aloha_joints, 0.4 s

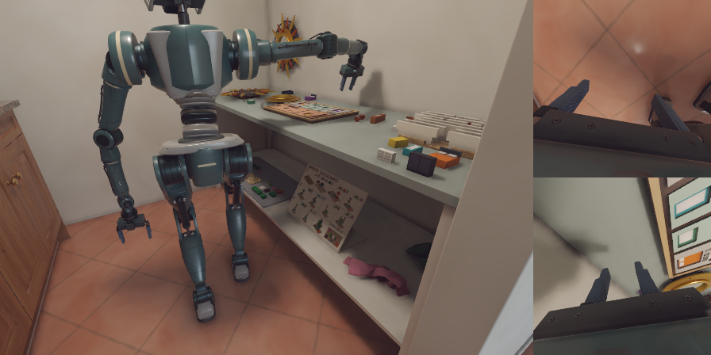R joints 72 104 -79 50 -64 74 -57, 240 -791 905, 40 -1 -92, 0 100 -1, 44. L joints 9 28 -108 31 -142 2 -112, 96 375 295, -1 1 -100, 0 -100 -1, 110. Torso joints 307. Base. Camera -1054 6 1084, 87 -23 -43, -27 -96 -3
[0.163, 0.495, -1.881, 0.538, -2.487, 0.035, -1.952, 1.00, 1.262, 1.816, -1.377, 0.866, -1.109, 1.299, -0.997, 0.40, 0.307, 0.000, 0.000, 0.000]

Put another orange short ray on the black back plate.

[0.164, 0.496, -1.882, 0.540, -2.486, 0.035, -1.952, 1.00, 1.262, 1.815, -1.377, 0.865, -1.110, 1.299, -0.997, 0.40, 0.307, -0.123, -0.032, -0.001]
